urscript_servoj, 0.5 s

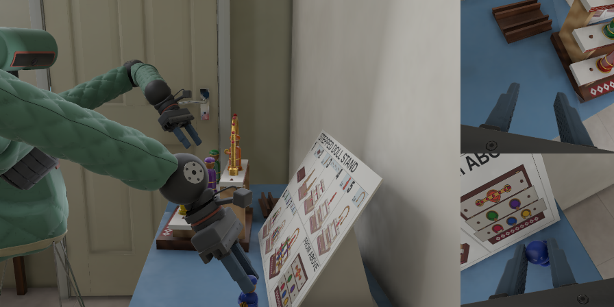R joints 38 130 -61 124 -102 38 57, 424 -809 84, 43 -34 -83, -62 -78 0, 25. L joints 111 34 -94 133 -106 52 52, 561 -106 185, 36 -59 -73, -85 -52 0, 44. Torso joints 448. Camera 119 -1446 468, 38 90 -22, 92 -39 -1
servoj([0.6675, 2.2732, -1.0622, 2.1592, -1.7805, 0.6619, 0.9893]) # right
rq_move(197) # right
servoj([1.9345, 0.5999, -1.6457, 2.3255, -1.8436, 0.9138, 0.9041]) # left
rq_move(153) # left
set_torso([0.448])

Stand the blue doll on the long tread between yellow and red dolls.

servoj([0.6669, 2.3281, -0.9510, 2.1856, -1.6871, 0.7567, 1.0172]) # right
rq_move(213) # right
servoj([1.9343, 0.6009, -1.6458, 2.3258, -1.8436, 0.9133, 0.9036]) # left
